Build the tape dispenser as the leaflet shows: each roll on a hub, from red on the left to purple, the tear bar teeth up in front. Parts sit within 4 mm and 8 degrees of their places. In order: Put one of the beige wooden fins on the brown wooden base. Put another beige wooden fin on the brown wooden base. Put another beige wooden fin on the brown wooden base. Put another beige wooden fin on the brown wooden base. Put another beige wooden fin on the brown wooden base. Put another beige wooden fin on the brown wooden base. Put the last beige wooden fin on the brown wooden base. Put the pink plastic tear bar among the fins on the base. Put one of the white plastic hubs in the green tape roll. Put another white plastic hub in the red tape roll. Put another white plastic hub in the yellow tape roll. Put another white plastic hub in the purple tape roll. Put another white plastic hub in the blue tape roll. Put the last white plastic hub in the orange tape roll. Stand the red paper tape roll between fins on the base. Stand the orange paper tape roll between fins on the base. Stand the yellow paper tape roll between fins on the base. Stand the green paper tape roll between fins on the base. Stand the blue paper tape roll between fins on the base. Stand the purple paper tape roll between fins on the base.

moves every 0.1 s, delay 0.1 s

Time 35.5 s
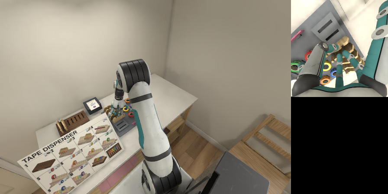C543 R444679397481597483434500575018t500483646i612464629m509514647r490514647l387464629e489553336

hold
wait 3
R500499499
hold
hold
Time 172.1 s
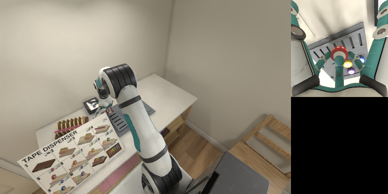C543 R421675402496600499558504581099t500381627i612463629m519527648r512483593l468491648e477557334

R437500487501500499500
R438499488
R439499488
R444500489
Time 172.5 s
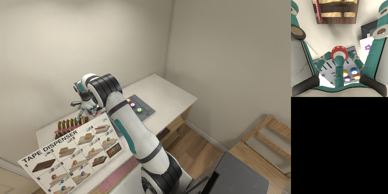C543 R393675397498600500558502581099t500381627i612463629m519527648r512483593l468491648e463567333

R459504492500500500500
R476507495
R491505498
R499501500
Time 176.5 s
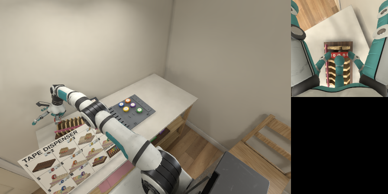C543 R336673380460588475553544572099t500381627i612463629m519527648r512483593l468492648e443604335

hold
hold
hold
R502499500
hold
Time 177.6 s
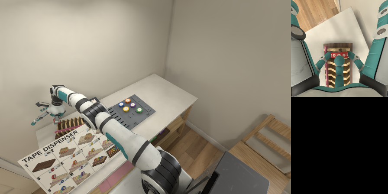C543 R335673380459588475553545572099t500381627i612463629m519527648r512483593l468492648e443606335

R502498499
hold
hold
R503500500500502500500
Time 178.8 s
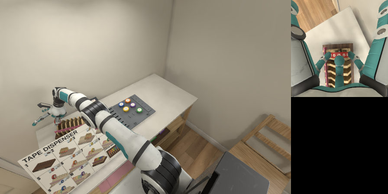C543 R335677380455586475554548569099t500381627i612463629m519527648r512483593l468492648e443603335

R505506500498500509500
R504507501498500507500
R503507501498500504500
R503507501499500502500
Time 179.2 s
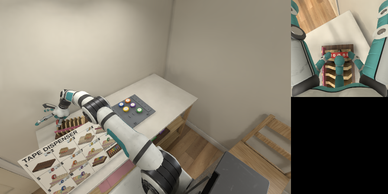C543 R336680380446579473548556567099t500381627i612463629m519527648r512483593l468492648e446597336

R503506500
R503505499
R502504499500500499500
R502502500
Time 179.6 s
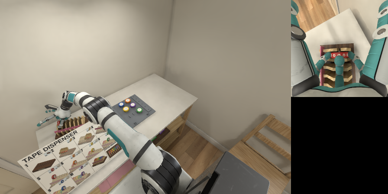C543 R337683380445579472548557567099t500381627i612463629m519527648r512483593l468492648e446598337

hold
hold
hold
hold
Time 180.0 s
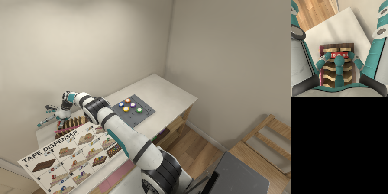C543 R337683380446579472548557567099t500381627i612463629m519527648r512483593l468492648e446599337

Rm503504500l495498500
Rl496499499
Rm502503499
Rm503504499l495498500
Rm502503500l497498501
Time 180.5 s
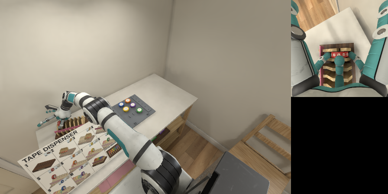C543 R337683380446579472548557567102t500381627i612463629m521530647r512483593l464491647e446599337

Rm502502500
Rl499498500
R501499499
Rl500499499
Rl500499499
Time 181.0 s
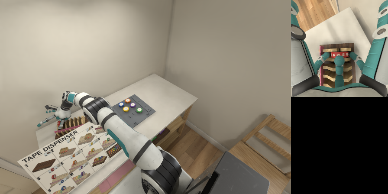C543 R337683380446579472548557567104t500381627i612463629m523532647r512483593l461488647e446599337

hold
hold
R502485500
R504472502
R514465508501500499500
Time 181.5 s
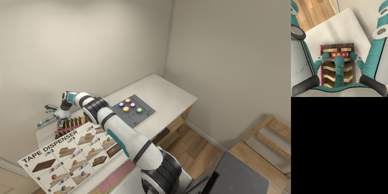C543 R337682380446579472548557567104t500381627i612463629m523532647r512483593l461488647e446598337

R527468516502501497500
R540480524502501495500
R549496529503501493500
R552504531503502493500
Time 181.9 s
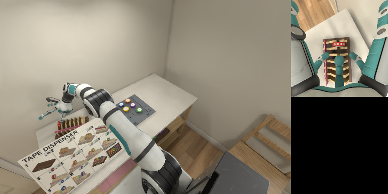C543 R347669387448582475551553568104t500381627i612463629m523532647r512483593l461487647e452586338

R552504531503502493500
R552504531503501493500
R552504531503501493500
R552504531503501493500
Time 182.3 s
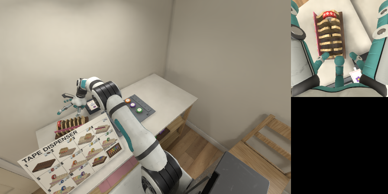C543 R370672400456588480558544569104t500381627i612463629m523532647r512483593l461487647e460580342

R552504531503502492500
R552504530503502492500
R552504531503501493500
R552504531503501493500
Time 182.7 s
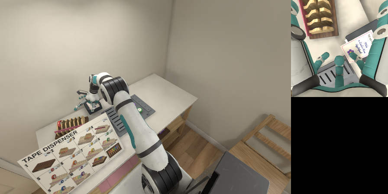C543 R392674414466593485564535569104t500381627i612463629m523532647r512483593l461487647e468577346

R551504531503502493500
R551504530503502493500
R552504530504501493500
R551504531504501492500
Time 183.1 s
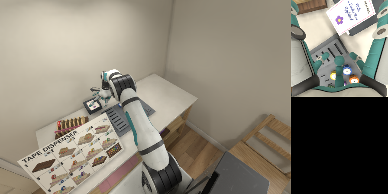C543 R415677428475596489568526569104t500381627i612463629m523532647r512483593l461487647e476578351

R551504531503502492500
R551505530503502493500
R550506530503501493500
R546511528503501494500
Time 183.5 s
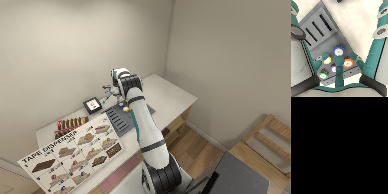C543 R437679441485599494572515568104t500381627i612463629m523532647r512483593l461487647e483581356

R540518523503501494500
R526521514
R511520505501501498500
R502512501
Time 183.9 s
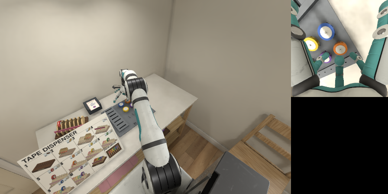C543 R454686451492600497573508568104t500381627i612463629m523532647r512483593l461488647e487588361

R500504499501500500500
hold
hold
hold
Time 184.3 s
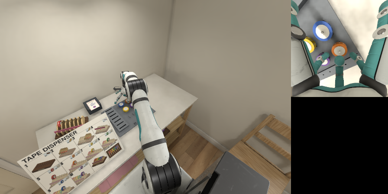C543 R454690452493600498574507567104t500381627i612463629m523532647r512483593l461487647e488590362

hold
hold
R499499499
hold
R499499499
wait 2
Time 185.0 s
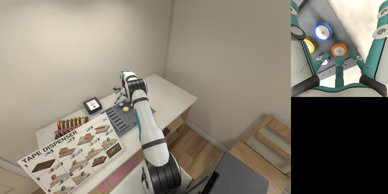C543 R454690452493600498574507567104t500381627i612463629m523532647r512483593l461487647e487590362

hold
R500505498501500500500
R500511498
R500513498
R500510499
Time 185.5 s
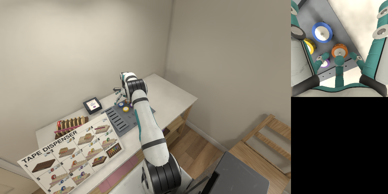C543 R454692451493600499574506567104t500381627i612463629m523532647r512483593l461487647e487591362

R500505499
hold
hold
Rm497496501l504501501
hold
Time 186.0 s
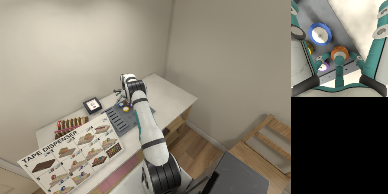C543 R454696451493600499574506567104t500381627i612463629m523532647r512483593l461487647e487592363

Rm497496500
Rm496495499l505502500
Rm496494499l506502500
Rl506502499
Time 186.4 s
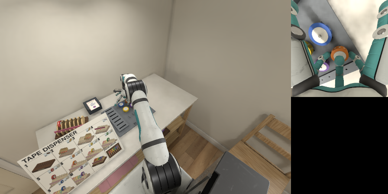C543 R454696451493600499574506567100t500381627i612463629m520528648r512483593l466489648e487592363

Rm496494499l506502499
Rm495494498l507503498
Rm494494497l508504497
Rm493494497l508505497
Rm492495497
Rm491495497l507506497
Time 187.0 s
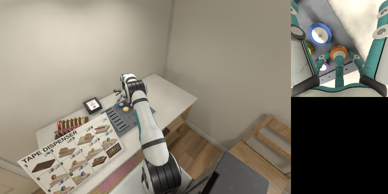C543 R454696451493600499574506567098t500381627i612463629m519525648r512483593l469489648e487592363

R501497499
R501487499
R500474499
R498459498
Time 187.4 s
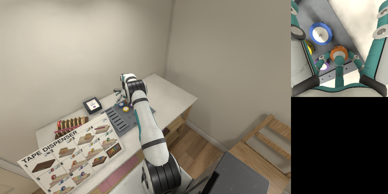C543 R454694451493600499574506567098t500381627i612463629m518526648r512483593l468490648e487591362

R493451494500499499500
R478462482500498499500
R462480469500497499500
R453493463500496499500
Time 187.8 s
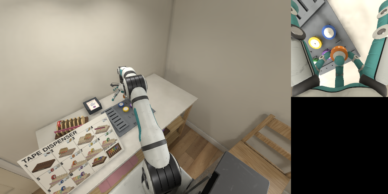C543 R449677448493600499573505568098t500381627i612463629m518526648r512483593l468490648e486581357

R452497462500496499500
R452499462500496500500
R452498462500496500500
R453499462500497499500
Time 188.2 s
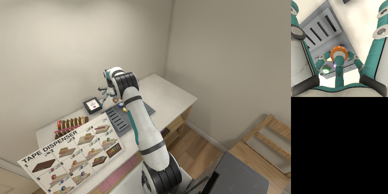C543 R429675432495600499569504573098t500381627i612463629m518526648r512483593l468490648e477574349

R453499462500497499500
R453499462500496500500
R452499462500496500500
R453499463500496500500
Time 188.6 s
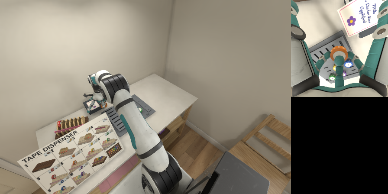C543 R408675416496600499565503576098t500381627i612463629m518526648r512483593l468490648e467572342

R453500463500496499500
R455499464500496499500
R458499467500497500500
R470503476500498501500
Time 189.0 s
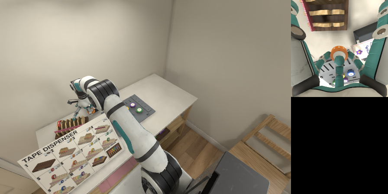C543 R387675400498600500560501580098t500381627i612463629m518526648r512483593l468490648e457575335

R483507486
R494506494499499500500
hold
hold
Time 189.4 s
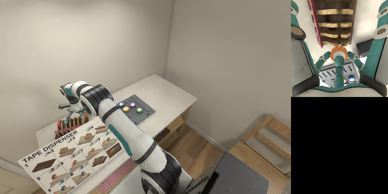C543 R377678393498600499558502581098t500381627i612463629m518526648r512483593l468490648e452579333

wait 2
R501499500
hold
R502499501
hold
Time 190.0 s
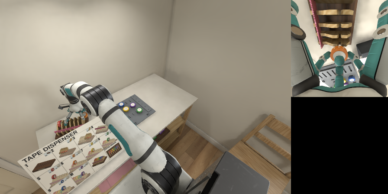C543 R377678393498600499558502581098t500381627i612463629m518526648r512483593l468490648e452579333

hold
hold
R502505501
R502510501501500501500
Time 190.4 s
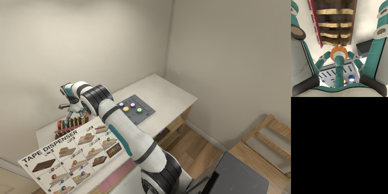C543 R377678394498600499558502581098t500381627i612463629m518526648r512483593l468490648e452579333

R502511501
R502509500
R501508500
R500508500
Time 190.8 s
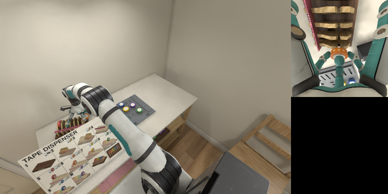C543 R378683394497600500558502581098t500381627i612463629m518526648r512483593l468490648e452580334

R498506499
R497506498
hold
R501499500
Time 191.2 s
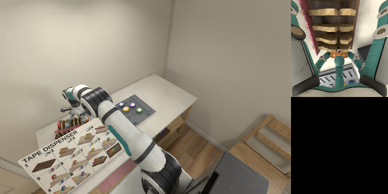C543 R376686394497600500558502581098t500381627i612463629m518526648r512483593l468490648e451583334

R504487501
R505476501499500502500
R501466500495501507500
R493463498492501511500
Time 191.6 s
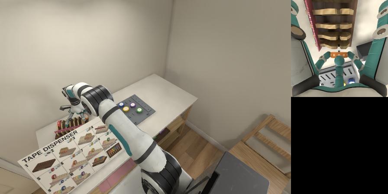C543 R377680394495600498558504581098t500381627i612463629m518526648r512483593l468490648e452580334

R478475493491502513500
R463491487491502512500
R455500485492501511500
R455501485493501511500
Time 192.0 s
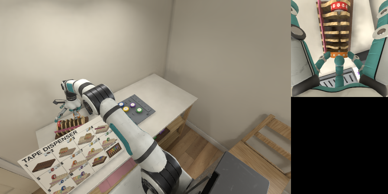C543 R364671390477596486558525578098t500381627i612463629m518526648r512483593l468490648e453579335

R457500485493502511500
R460500486493502511500
R470503490494501509500
R481505494496501506500
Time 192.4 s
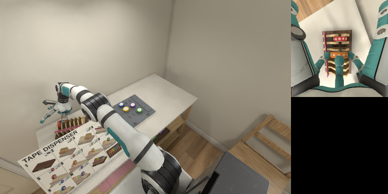C543 R346672384463590477554541573098t500381627i612463629m518526648r512483593l468490648e448591335

R492503497
hold
R502498500500500501500
R502499500
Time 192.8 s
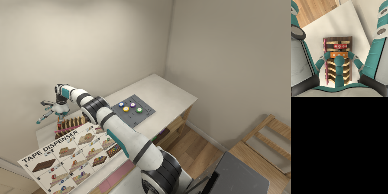C543 R342673382460588475553544572098t500381627i612463629m518526648r512483593l468490648e446597336

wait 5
R502498500
hold
hold
hold
R503500500
